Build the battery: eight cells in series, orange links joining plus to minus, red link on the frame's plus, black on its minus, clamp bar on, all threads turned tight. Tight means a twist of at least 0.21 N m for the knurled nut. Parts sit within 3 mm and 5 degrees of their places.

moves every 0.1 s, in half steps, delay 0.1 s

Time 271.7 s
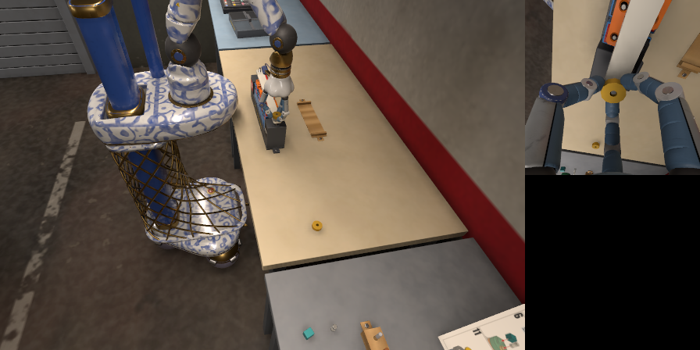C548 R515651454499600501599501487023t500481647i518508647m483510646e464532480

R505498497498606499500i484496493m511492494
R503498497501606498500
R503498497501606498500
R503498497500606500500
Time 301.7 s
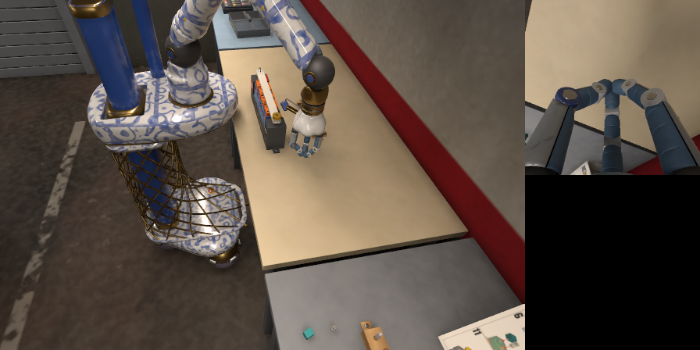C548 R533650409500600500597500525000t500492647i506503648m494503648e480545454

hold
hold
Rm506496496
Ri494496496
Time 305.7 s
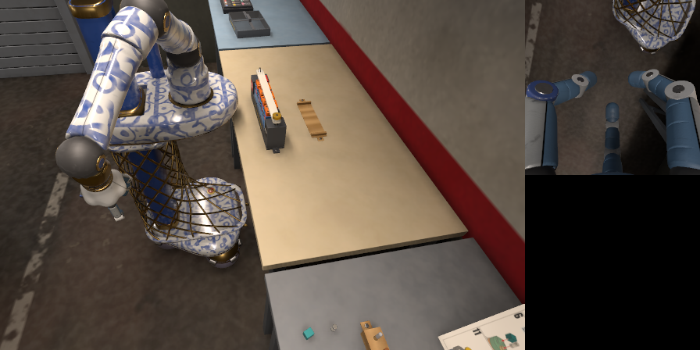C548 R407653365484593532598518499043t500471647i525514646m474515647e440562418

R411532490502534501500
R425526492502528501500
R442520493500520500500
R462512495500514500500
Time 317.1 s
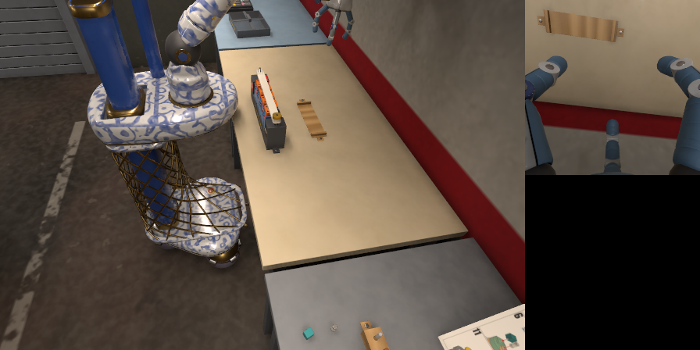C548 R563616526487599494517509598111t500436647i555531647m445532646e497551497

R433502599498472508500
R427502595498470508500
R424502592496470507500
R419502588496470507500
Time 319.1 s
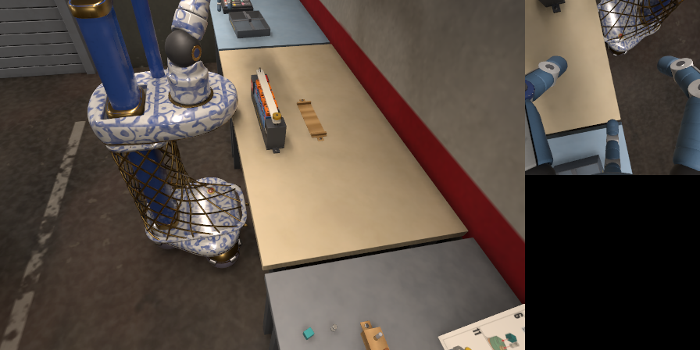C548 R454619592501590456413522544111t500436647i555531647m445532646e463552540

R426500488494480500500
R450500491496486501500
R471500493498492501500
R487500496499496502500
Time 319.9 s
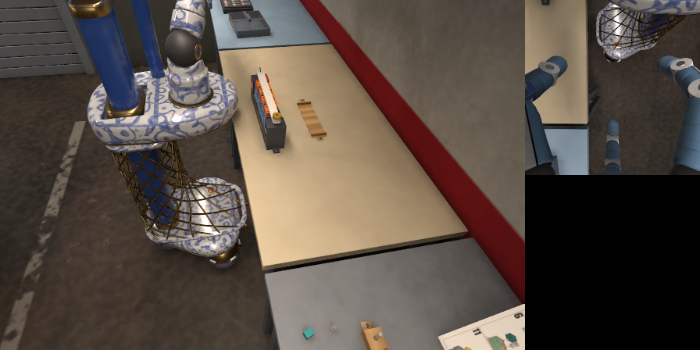C548 R436619590509587452406523526111t500436647i555531647m445532646e455552543

R511500499500504500500
R526500497502508501500
R550498494502514501500
R570498490502522499500
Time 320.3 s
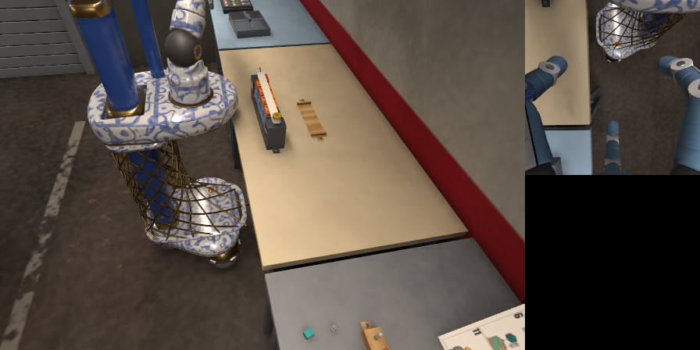C548 R438619590507588452407523529111t500436647i555531647m445532646e456552542

R591498483504530499500
R606498475504534499500
R610498468504536499500
R608498461504538499500
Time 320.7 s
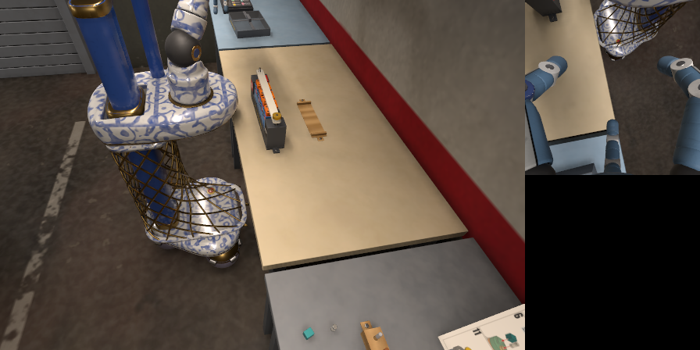C548 R457619586497589454416522549111t500436647i555531647m445532646e464548535

R604496454504538499500
R604496448505536497500
R597498441503536497500
R594498437503538497500
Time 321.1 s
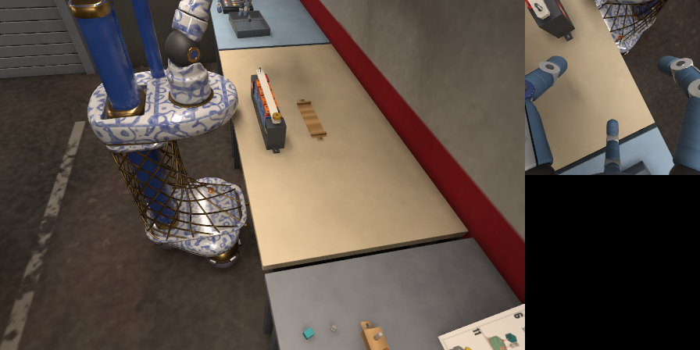C548 R480619576485591461433520572111t500436647i555531647m445532646e472544524

R590498431503538497500
R583496425503538497500
R579496417503538497500
R574498414503538497500
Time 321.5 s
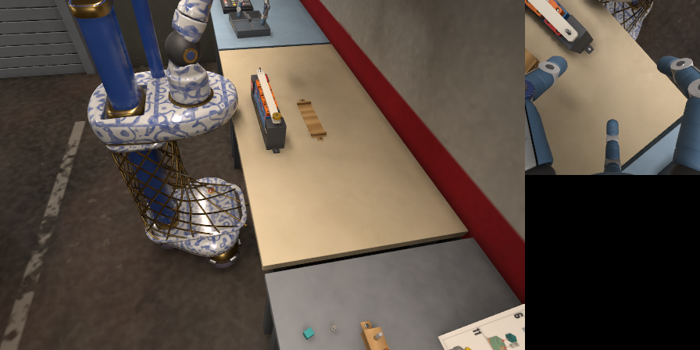C548 R499618561476592469458519589111t500436647i555531647m445532646e475540512

R569498408504540495500
R562498404502540494500
R555496400501540496500
R548496402501540496500
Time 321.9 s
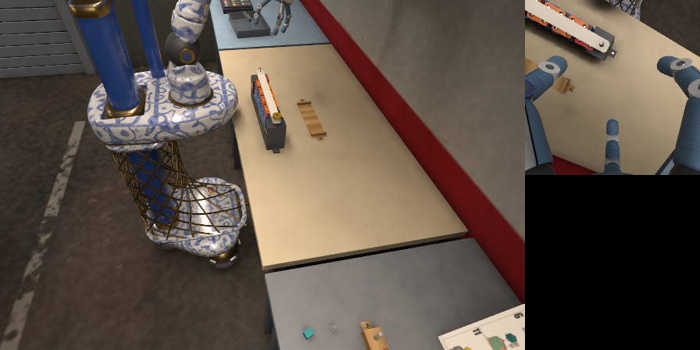C548 R515618541471594480487517598111t500436647i555531647m445532646e474537501

R540498401502538494500
R531498405501534496500
R522498421501528496500
R514498439499524496500
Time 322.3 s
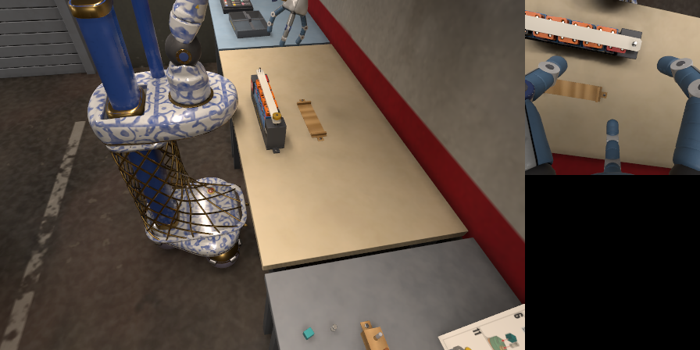C548 R523617519469595491517515598111t500436647i555531647m445532646e472535493

R508498459499516498500
R503500476498508499500
R502500488498504499500
hold
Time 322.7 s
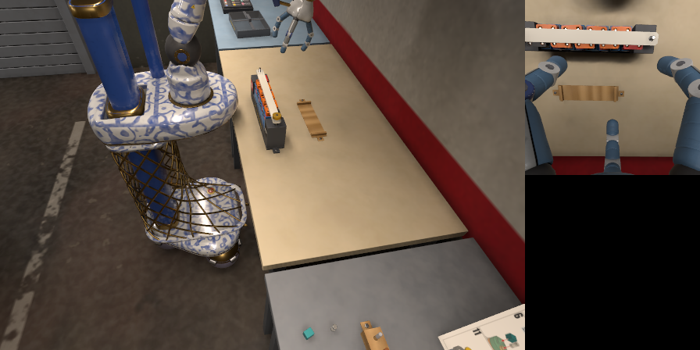C548 R525617510470595495530514594111t500436647i555531647m445532646e470534490

hold
hold
hold
B496500500
B490500500
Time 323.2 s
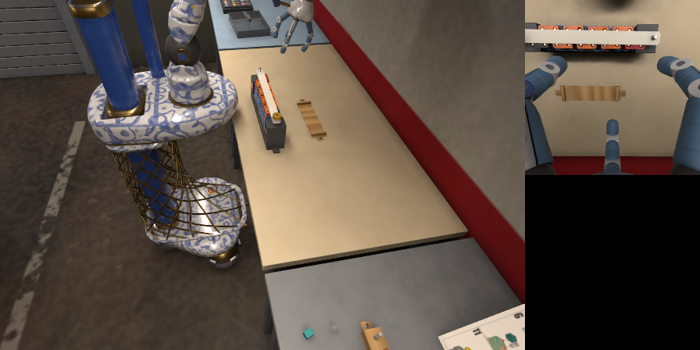C548 R525617509470595495530514594111t500436647i555531647m445532646e470534490

B483500500
B475500500
B469500500
B462500500
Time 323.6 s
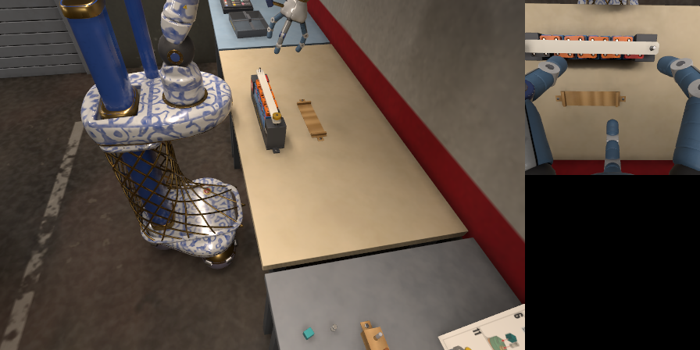C548 R519617508470595495530514594111t500436647i555531647m445532646e463534489

B456500500
B450500500
B446500500
B442500500
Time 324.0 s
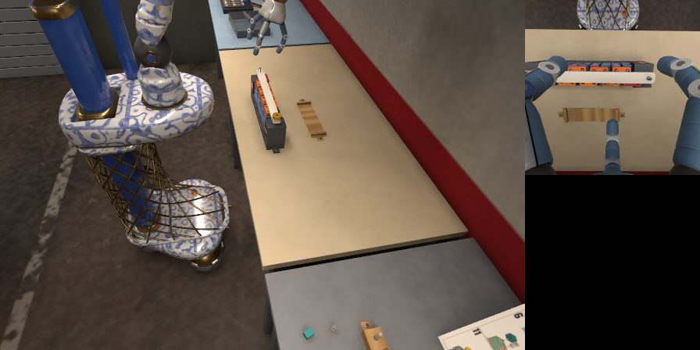C548 R500617504470595495530514594111t500436647i555531647m445532646e444534485

B439500501
B434500501
B432500500
B429500500
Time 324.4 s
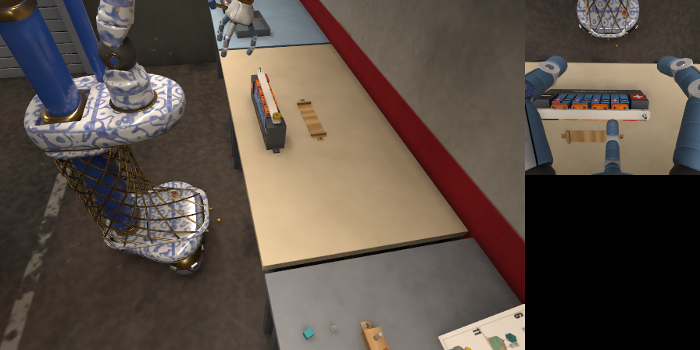C548 R473617500470595495530514594111t500436647i555531647m445532646e417534481

B429499500
B429499500
B430500500
B431500500
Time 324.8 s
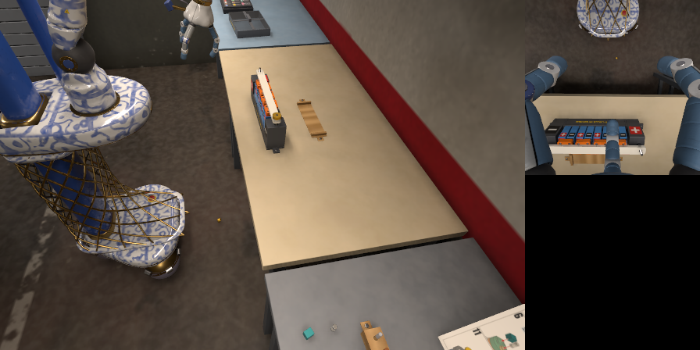C548 R442617494470595495530514594111t500436647i555531647m445532646e386534474

B431500500
B435500500
B439500500
B443500501
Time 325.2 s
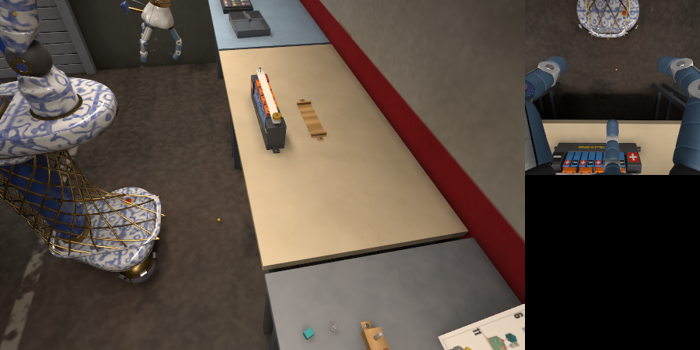C548 R412617488470595495530514594111t500436647i555531647m445532646e357534469

B447500501
B452500500
B458500500
B464500500
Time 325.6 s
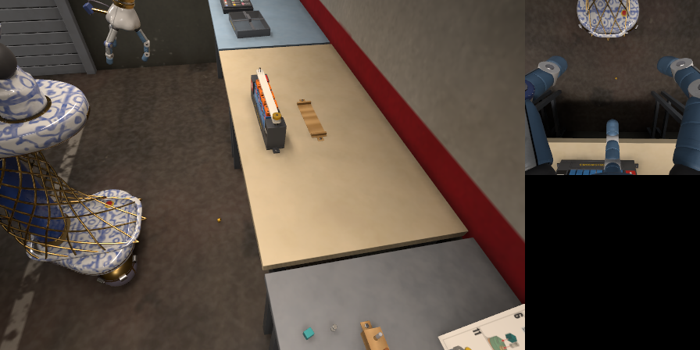C548 R389617484470595495530514594111t500436647i555531647m445532646e334534465

B471500500
B477500500
B484500500
B492500500
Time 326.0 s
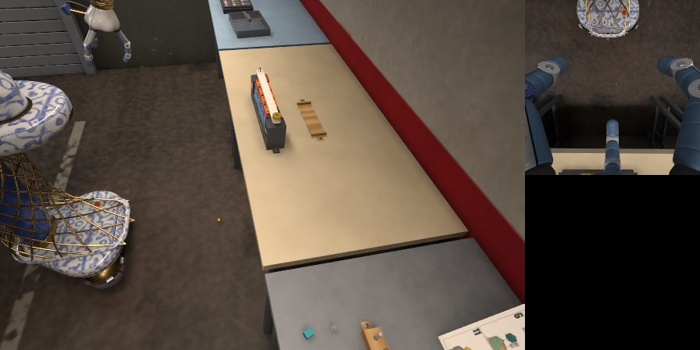C548 R376617481470595495530514594111t500436647i555531647m445532646e320534462

hold
hold
hold
hold
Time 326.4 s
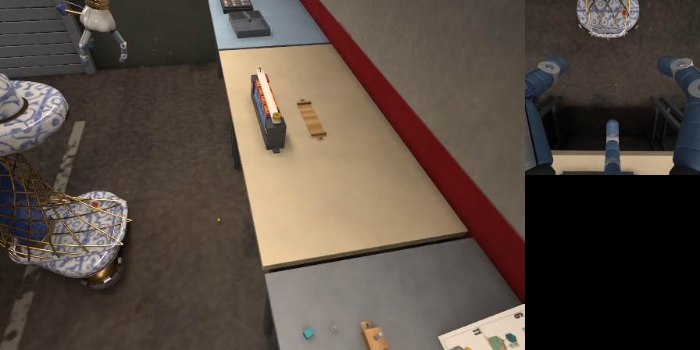C548 R374617481470595495530514594111t500436647i555531647m445532646e318534462

R500500500
R500506500
R500512500e500512500
R500518500e498522499
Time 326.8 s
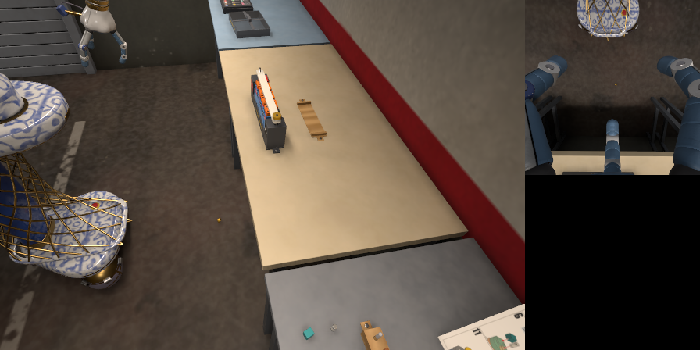C548 R374618481470595495530514594111t500436647i555531647m445532646e318534462

R500524500e498528499
R500528500e500532500
R500536500e500538500
R500542500e500540500
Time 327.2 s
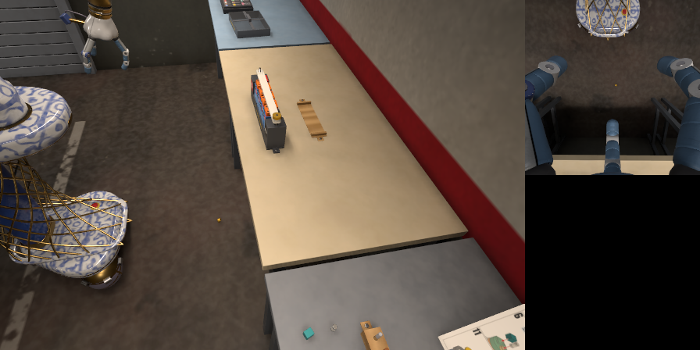C548 R374624481470595495530514594111t500436647i555531647m445532646e318539462

R500546500e502540501
R500548500e502540501
R500546500e502540501
R500540500e500540500
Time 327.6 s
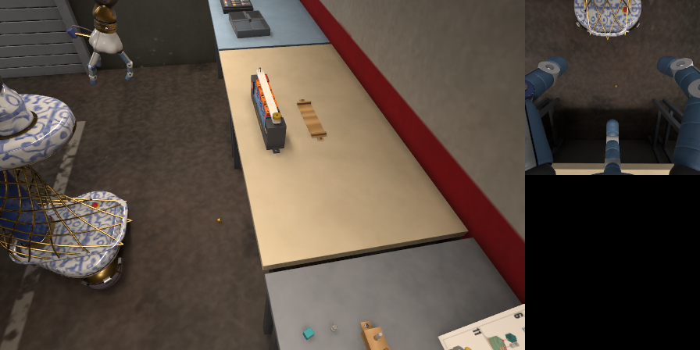C548 R374635481470595495530514594111t500436647i555531647m445532646e319548462

R500536500e498540499
R501540498e500542500
R501542498e500542500
R500538500e498540499
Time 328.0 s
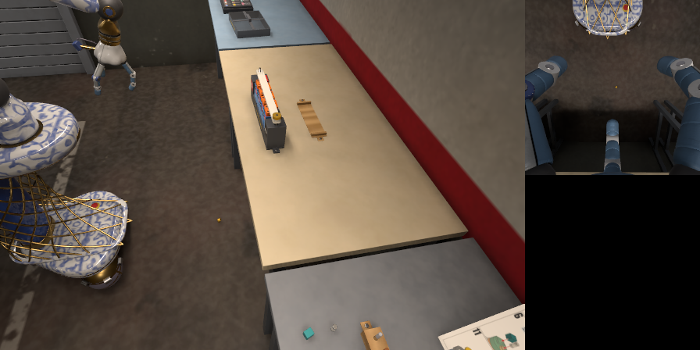C548 R374644481470595495530514594111t500436647i555531647m445532646e319558462

R498540499e498540499
R500542500e500540500
R500540500e500540500
R500538500e500540500
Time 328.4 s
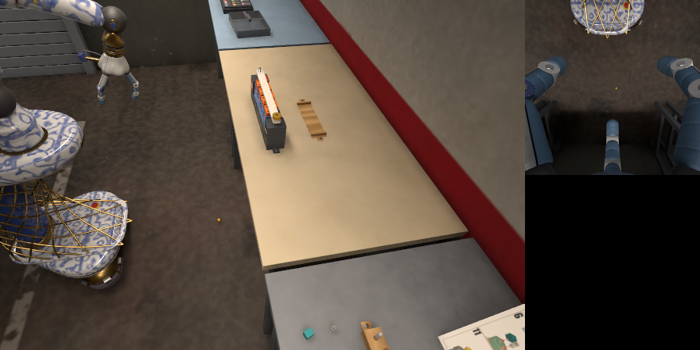C548 R374653481470595495530514594111t500436647i555531647m445532646e319567462

R500536500e498540499
R500540500e500540500
R500542500e500540500
R500540500e500540500
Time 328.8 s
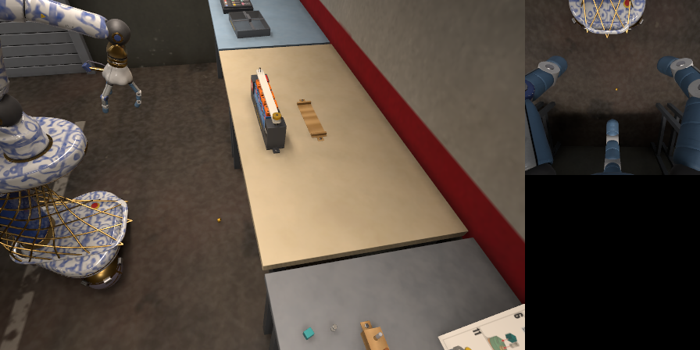C548 R374662481470595495530514594111t500436647i555531647m445532646e319576462

R500538500e500540500
R500536500e500540500
R500540500e500540500
R500542500e500542500
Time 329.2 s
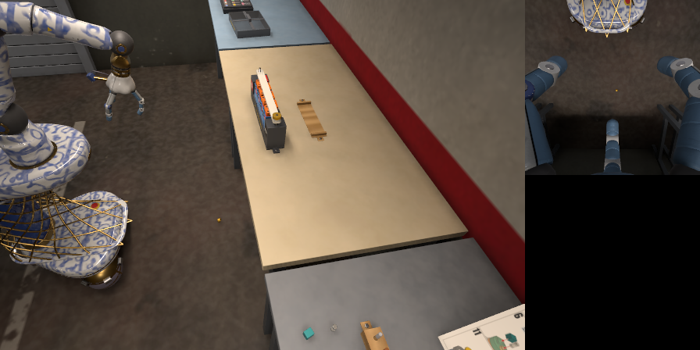C548 R374671481470595495530514594111t500436647i555531647m445532646e319584462

R500540500e500540500
R500538500e500540500
R500540500e500540500
R500540500e500540500
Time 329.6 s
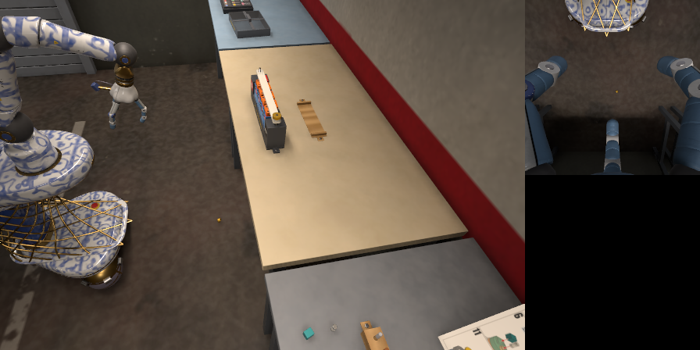C548 R374680481470595495530514594111t500436647i555531647m445532646e319593462

R500538500e498540499
R500540500e498540499
R500540500e500540500
R500542500e500540500
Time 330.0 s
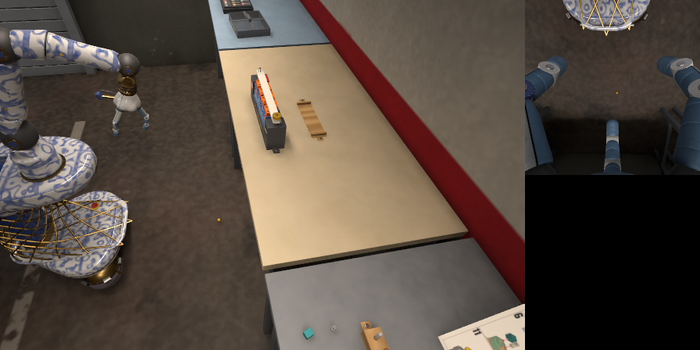C548 R374689481470595495530514594111t500436647i555531647m445532646e319602462

R500540500e500540500
R500538500e498540499
R500540500e498542499
R500540500e498542499
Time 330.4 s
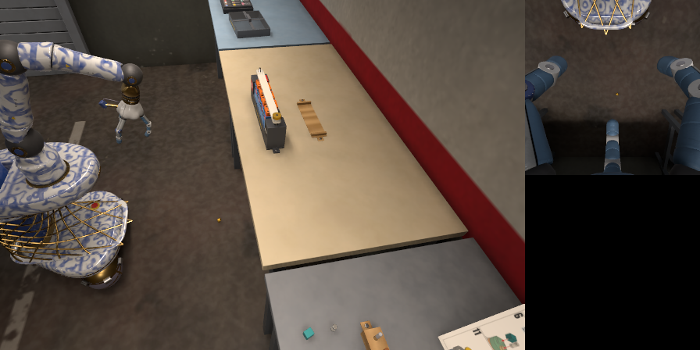C548 R374698481470595495530514594111t500436647i555531647m445532646e319611462

R500542500e500540500
R500538500e500538500
R500538500e498540499
R500540500e498542499
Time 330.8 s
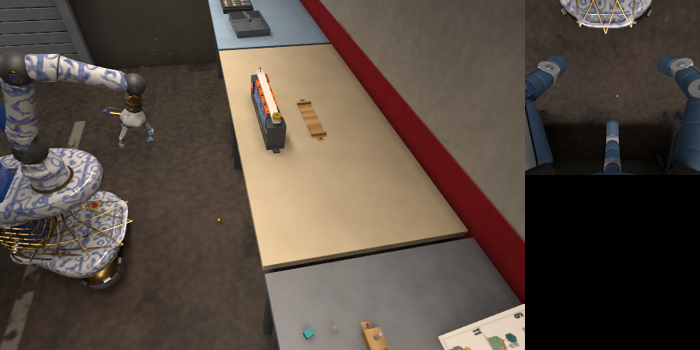C548 R374707481470595495530514594111t500436647i555531647m445532646e319620462

R500538500e498540499
R500532500e498538499
R500526500e496536499
R500522500e498528499
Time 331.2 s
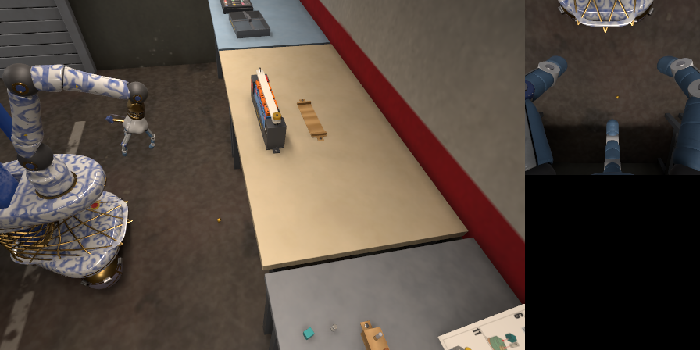C548 R374714481470595495530514594111t500436647i555531647m445532646e319629462

R501516498e500516500
Re500508500
R498504499
hold
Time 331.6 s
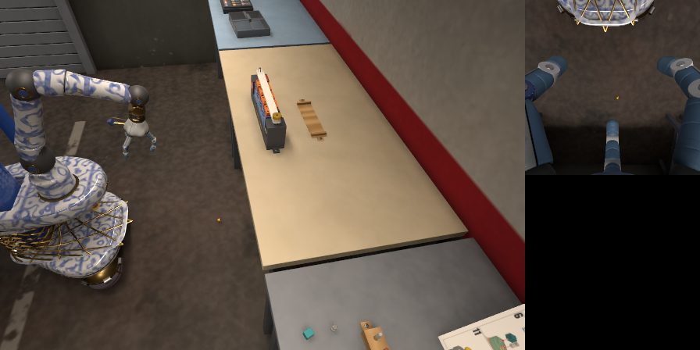C548 R374717481470595495530514594111t500436647i555531647m445532646e318634462

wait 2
R500502500
R500510500e502510501
R500524500e500524500
R500536500e500536500
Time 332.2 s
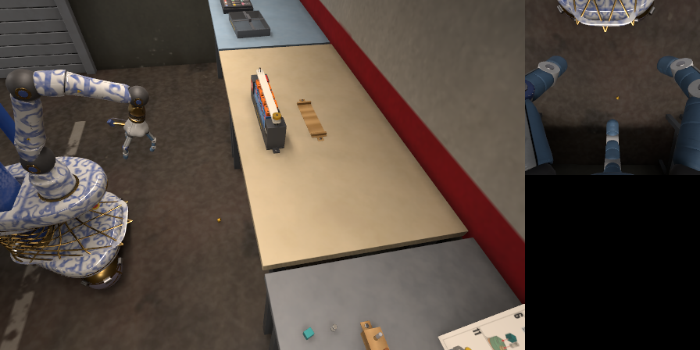C548 R374718481470595495530514594111t500436647i555531647m445532646e318634462

R500542500e502540501
R500548500e504542501
R500548500e502542501
R500544500e500542500
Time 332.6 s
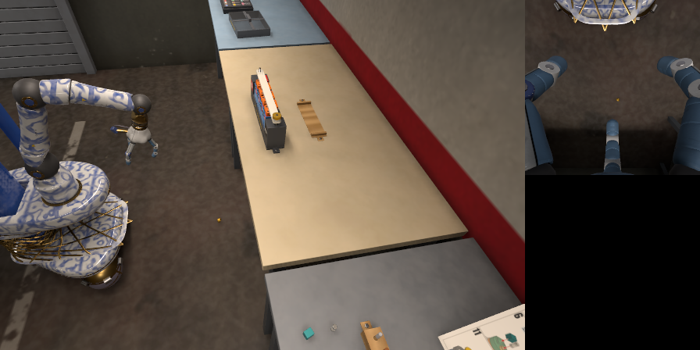C548 R374728481470595495530514594111t500436647i555531647m445532646e319643462

R500540500e500542500
R500540500e500542500
R500540500e500540500
R500540500e500540500
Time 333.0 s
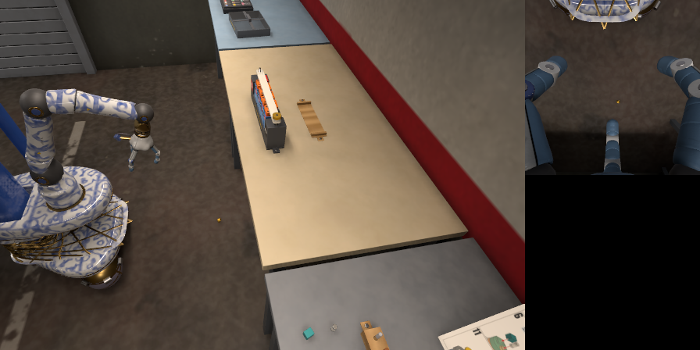C548 R374737481470595495530514594111t500436647i555531647m445532646e319652462

R500540500e500540500
R500540500e500540500
R500538500e500540500
R500540500e500540500
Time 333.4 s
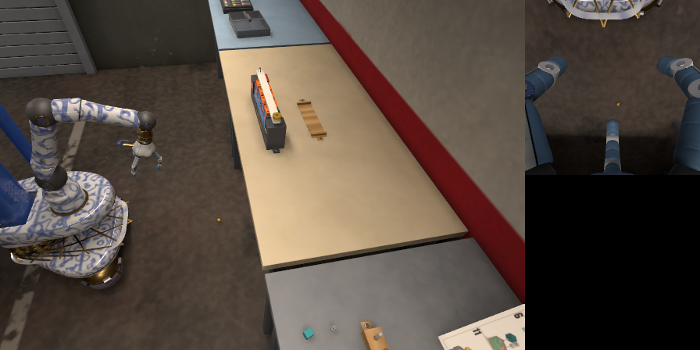C548 R374746481470595495530514594111t500436647i555531647m445532646e319661462

R500540500e500540500
R500538500e500540500
R500532500e498540499
R500520500e496532499
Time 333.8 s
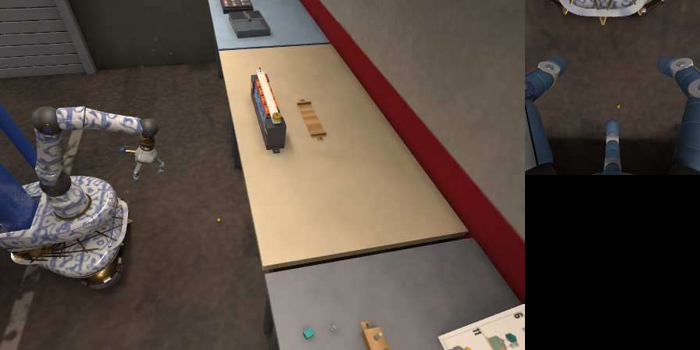C548 R374755481470595495530514594111t500436647i555531647m445532646e319670462

hold
hold
hold
hold
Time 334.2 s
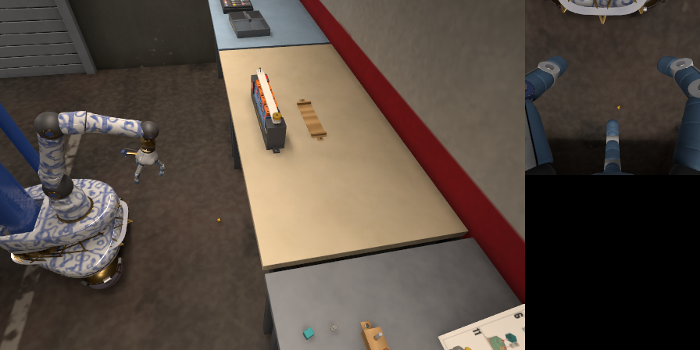C548 R374757481470595495530514594111t500436647i555531647m445532646e318674462

hold
R504514499t500504500i498499500m503498501
R506528500501500498500t500510500i493496500m508495501
R513552500501500496500t500512500i490494500m511494500
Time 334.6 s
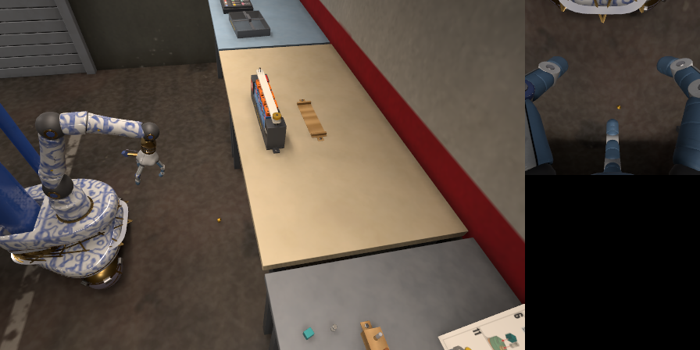C548 R375760481470595495530514594107t500439647i554531647m446531647e319674462

R519574499500500492500i490494500m509495500
R523592501500500492500t500505500i490494500m510495500
R527602502503500490500t500503500i490494500m510494500
R529608500503500490500t500504500i490494500m510494500
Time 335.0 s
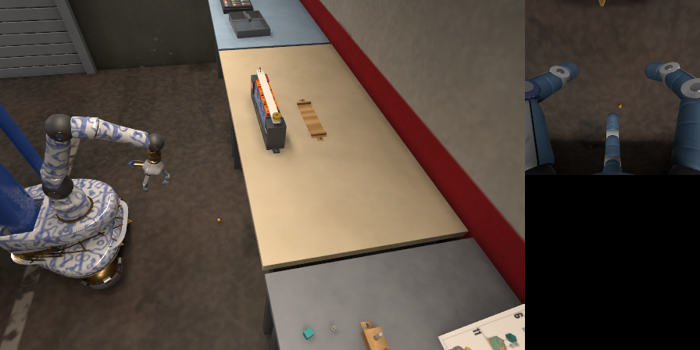C548 R379777481475597495531513594081t500449647i542524647m459524647e325677462

R527606500501500490500t500507500i495498500m504497500
R527608500502500488500t500511500i496498500m504498500
R527608500502500488500t500503499i495497499m505497499
R527606500503502490500t500502500i498499500m502499500
